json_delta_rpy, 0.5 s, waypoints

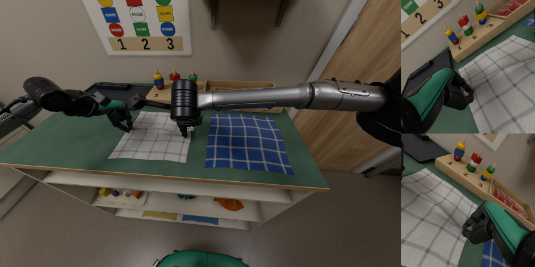R 518 100 25, 1 12 -99, 100 0 1, 0, tips 13 33 124, 18 45 124, 6 45 63, -10 43 56, -22 42 51. L 526 309 24, -1 -12 -99, -100 7 0, 0, tips 14 -36 124, 18 -48 124, 6 -45 62, -10 -43 55, -22 -42 51. Base. Head 6 31. Camera 204 9 356, 68 8 -73, 9 -100 -3

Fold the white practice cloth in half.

{"right": {"position": {"x": 0.3, "y": 1.0, "z": -1.5}, "rotation": {"roll": 0.0, "pitch": -0.6, "yaw": 0.5}, "thumb": {"thumb_x": 3.5, "thumb_y": 21.9, "thumb_z": -7.8}, "index": {"index_x": 2.6, "index_y": -17.5, "index_z": -9.3}, "middle": {"middle_x": 0.0, "middle_y": 0.0, "middle_z": -0.1}, "ring": {"ring_x": 0.4, "ring_y": -1.3, "ring_z": 1.4}, "little": {"little_x": 0.9, "little_y": -1.2, "little_z": 0.9}}, "left": {"position": {"x": 0.1, "y": 0.0, "z": -0.5}, "rotation": {"roll": 0.1, "pitch": -0.6, "yaw": 0.0}, "thumb": {"thumb_x": 0.5, "thumb_y": 0.9, "thumb_z": 0.6}, "index": {"index_x": -1.0, "index_y": -7.5, "index_z": 1.3}, "middle": {"middle_x": 0.0, "middle_y": 1.5, "middle_z": 11.3}, "ring": {"ring_x": 0.1, "ring_y": 3.0, "ring_z": 9.0}, "little": {"little_x": 0.3, "little_y": 2.9, "little_z": 7.6}}, "base": {"forward": 0.0, "left": -0.3, "turn_left": 0.0}}
